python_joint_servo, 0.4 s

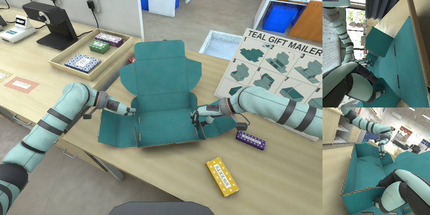R joints 49 64 -55 107 116 -52 -12, 428 -134 54, -20 23 -95, 42 90 13, 0, tips 3 35 101, 17 36 102, 1 46 106. L joints 35 37 -21 92 121 -82 -85, 499 114 56, 45 -48 -75, 53 82 -21, 0, tips 15 -34 104, 17 -45 105, 3 -40 104. Torso joints 230. Base. Head 0 45. Camera 143 1 546, 61 0 -80, 0 -100 0
right.servo_j([0.856, 1.110, -0.954, 1.876, 2.031, -0.908, -0.202])
right.gripper.move(0.000)
right.move_thumb(0.003, 0.035, 0.101)
right.move_index(0.017, 0.036, 0.102)
right.move_middle(0.001, 0.046, 0.106)
left.servo_j([0.603, 0.644, -0.372, 1.600, 2.111, -1.434, -1.482])
left.gripper.move(0.000)
left.move_thumb(0.015, -0.034, 0.104)
left.move_index(0.017, -0.045, 0.105)
left.move_middle(0.003, -0.040, 0.104)
torso.move(0.230)
base.move(0.000, 0.000, 0.000)
head.move(0.000, 0.780)

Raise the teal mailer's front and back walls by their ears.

right.servo_j([0.999, 0.972, -1.015, 1.658, 2.226, -1.242, -0.373])
right.move_thumb(0.018, 0.061, 0.088)
right.move_index(0.016, 0.025, 0.095)
right.move_middle(0.004, 0.033, 0.099)
left.servo_j([0.463, 0.624, -0.376, 1.836, 1.655, -1.189, -1.301])
left.move_thumb(0.018, -0.063, 0.088)
left.move_index(0.016, -0.023, 0.094)
left.move_middle(0.004, -0.032, 0.099)
